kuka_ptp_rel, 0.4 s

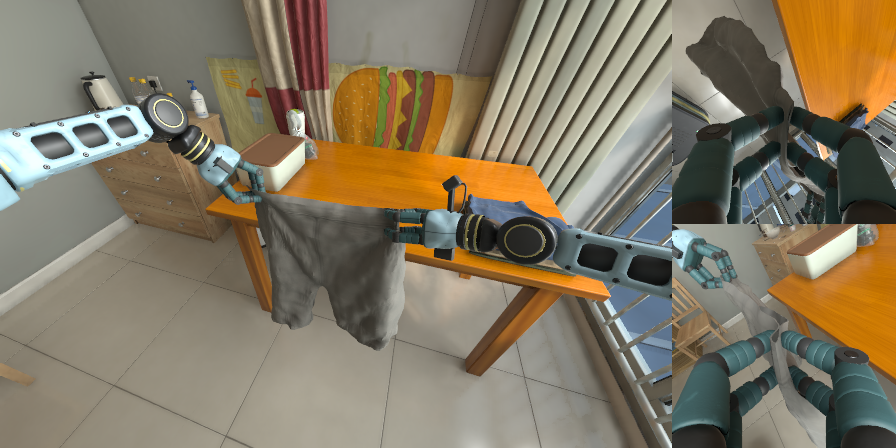R joints 109 56 -116 114 123 -8 83, 540 -46 233, 48 80 -35, 72 -59 -36, 0, tips 19 -10 129, 19 4 127, -19 7 128, -19 -8 128. L joints 121 53 -122 77 133 -63 157, 601 266 236, 30 -48 -83, 73 -44 52, 0, tips 18 9 129, 19 -7 128, -19 -9 130, -19 7 129. Torso joints 598. Base. Head 8 40. Camera 138 12 558, 76 11 -64, 14 -99 0

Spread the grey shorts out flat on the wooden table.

R: PTP_REL {A1 2.55, A2 -6.84, A3 -10.79, A4 -1.18, A5 3.58, A6 6.91, A7 8.77}
L: PTP_REL {A1 -6.49, A2 0.11, A3 -0.30, A4 0.49, A5 -0.78, A6 6.20, A7 -2.55}
